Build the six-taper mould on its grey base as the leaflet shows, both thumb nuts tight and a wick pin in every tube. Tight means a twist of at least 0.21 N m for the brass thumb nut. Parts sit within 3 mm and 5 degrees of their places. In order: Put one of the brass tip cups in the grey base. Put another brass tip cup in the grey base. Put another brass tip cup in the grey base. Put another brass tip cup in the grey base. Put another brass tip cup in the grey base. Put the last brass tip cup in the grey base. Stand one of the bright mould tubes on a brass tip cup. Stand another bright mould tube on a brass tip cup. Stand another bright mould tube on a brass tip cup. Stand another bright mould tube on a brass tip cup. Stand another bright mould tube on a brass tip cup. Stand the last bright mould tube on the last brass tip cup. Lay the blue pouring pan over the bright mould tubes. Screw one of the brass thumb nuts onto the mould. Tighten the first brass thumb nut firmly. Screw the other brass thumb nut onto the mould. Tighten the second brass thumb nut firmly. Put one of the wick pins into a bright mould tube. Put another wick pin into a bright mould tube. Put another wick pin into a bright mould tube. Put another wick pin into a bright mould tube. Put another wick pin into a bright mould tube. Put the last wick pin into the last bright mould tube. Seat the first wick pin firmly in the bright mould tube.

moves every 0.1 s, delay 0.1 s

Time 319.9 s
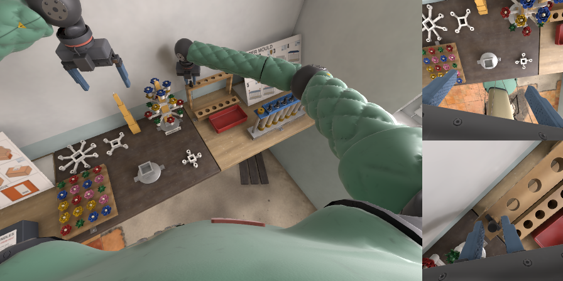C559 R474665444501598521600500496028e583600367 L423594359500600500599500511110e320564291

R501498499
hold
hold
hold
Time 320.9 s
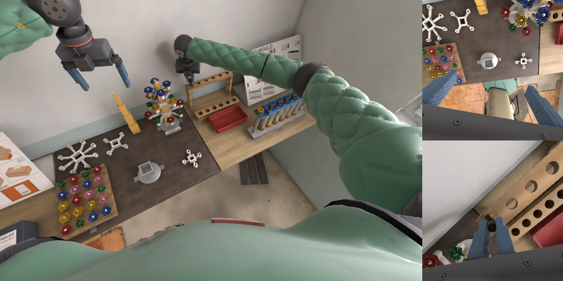C559 R474654444500598521600500501013e584596368 L423594359500600500599500511110e320564291

R500444498500487500500e500474509
R500442498500487500500e499473509
R501443499500487500500e500474508
R504446499500487500500
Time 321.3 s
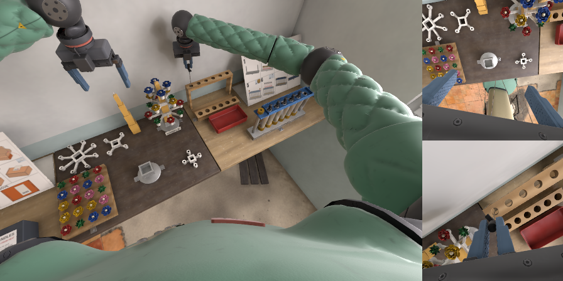C559 R474634444497598521598500518013e588585371 L423595359500600500599500511110e320564291

R515453497500488500500
R529462495499488500500
R544472493499487500500
R553478492500486500500e542491489
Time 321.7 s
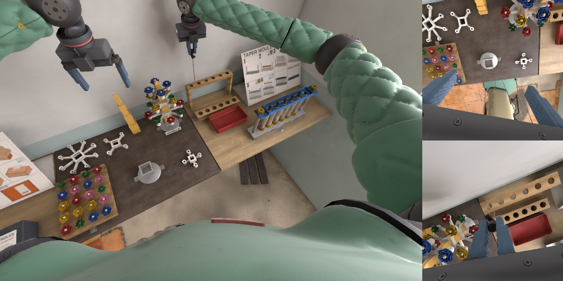C559 R487617442493598519593500538013e600578370 L423595359500600500599500511110e320564291

R556486491500487500500e544493486
R559489491500486500500e544494484
R558492491499486500500e543497481
R555494492499486500500e539497481
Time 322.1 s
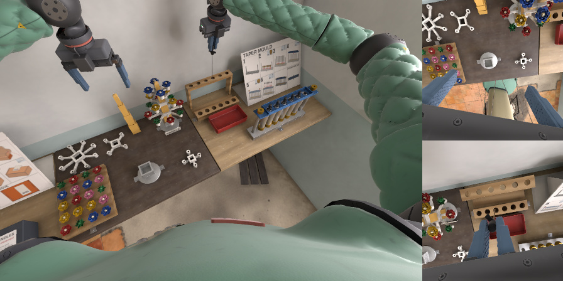C559 R507613439489598518584500554013e620574362 L423594359500600500599500511110e319564291

R556494492500486500500
R558495491500486500500
R557495491500487500500
R559496491500487500500
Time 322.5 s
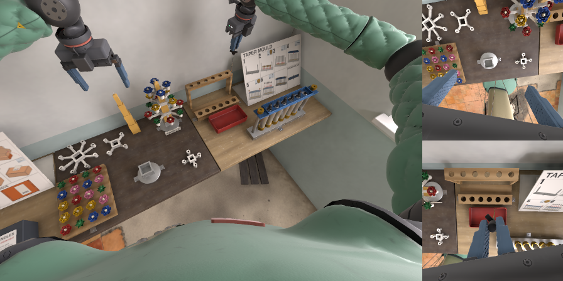C559 R531612436486598515572499570013e639573351 L422595359500600500599500511110e319564291

R559496491500486500500e533494475
R559495491499486500500e531493474
R558495491500486500500e529492475
R557495491500486500500
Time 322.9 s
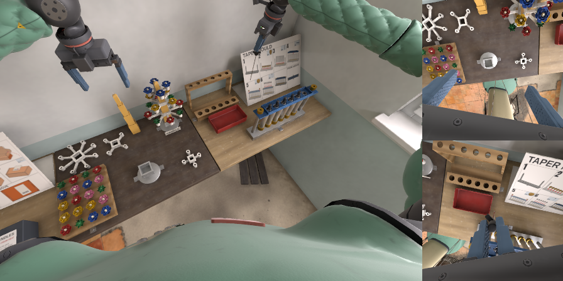C559 R558610432482598512554500584013e655569338 L422594359500600500599500511110e318564291

R557495491500486499500
R556495491500486499500
R555496491500487500500
R556496491500487500500
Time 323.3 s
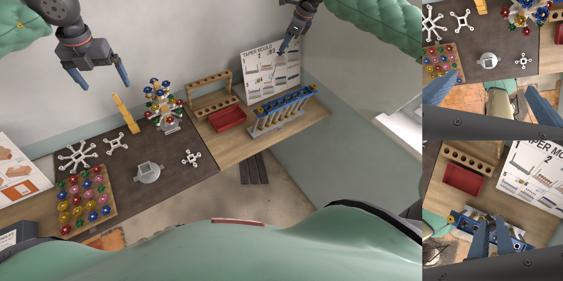C559 R578608429481598509538499592013e667566324 L422594359500600500599500511110e318564291

R557497491500486500500e517494477
R557499491500486500500e515493479
R557502491500486499500e513493481
R555506491500486499500
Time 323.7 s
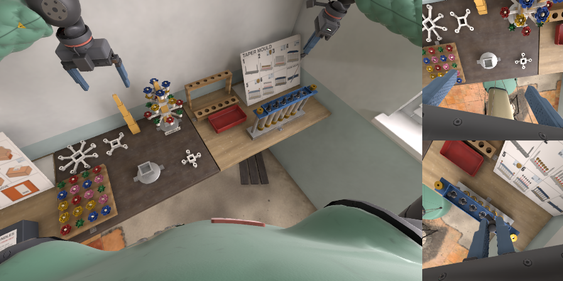C559 R602609426479598504519500598013e675563312 L422594359500600500599500511110e318564291

R545512493500488500500
R532519494500490500500
R518518496500494499500
R506513498500497499500
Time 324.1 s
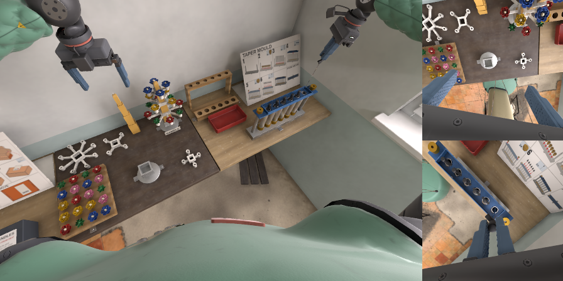C559 R617616424479598501504500600013e679563306 L422594360500600500599500511110e318564292

R499507498
R498501498500499500500
hold
hold
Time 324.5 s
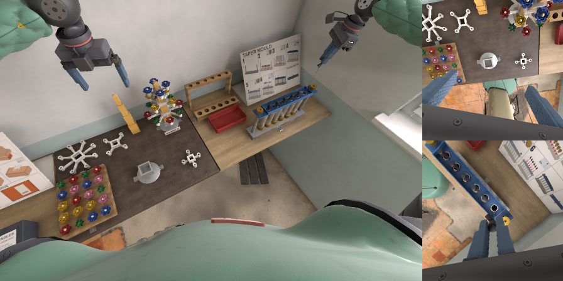C559 R618618424479598501503500600013e679563306 L422594359500600500599500511110e318564291

hold
hold
R498498499
R496498499
hold
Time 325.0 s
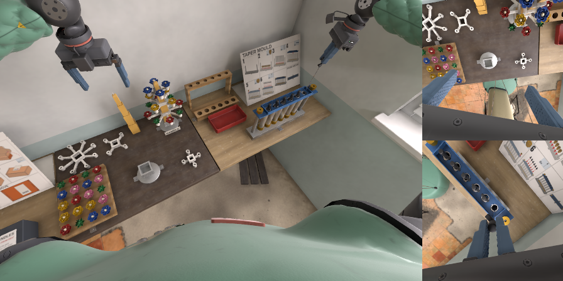C559 R618618424479598501503500600013e678563306 L422594360500600500599500511110e318564291

hold
hold
R500504497
R500512496
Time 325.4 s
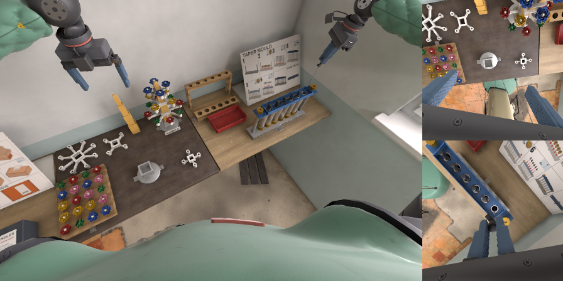C559 R617619424479598501503500600013e679563306 L422594359500600500599500511110e318564291

R500526497
R500538498
R499545499
R499546499e492514510
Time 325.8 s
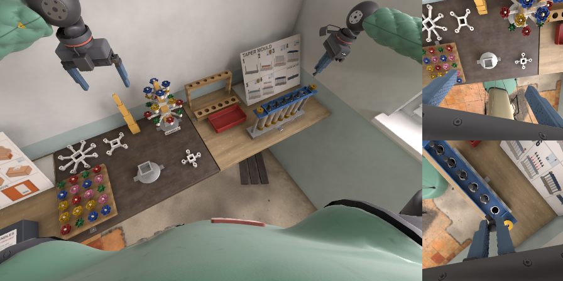C559 R618634424479598500503500600013e678568306 L422594360500600500599500511110e318564292

R499543499
R500538498
R499529498
R499521498
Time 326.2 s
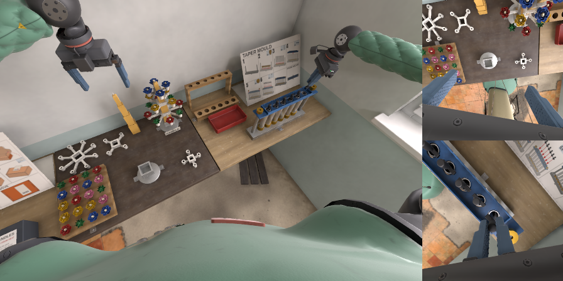C559 R617653423479598501503500600013e676572307 L422595359500600500599500511110e318564291

R499514499
R499511498
R499509499
R499506499
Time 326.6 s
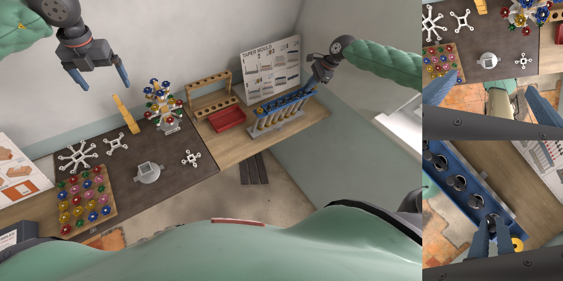C559 R617658424479598501503500600013e676575308 L422595359500600500599500511110e318564291

R499502499
hold
hold
R499498498500500500515
hold
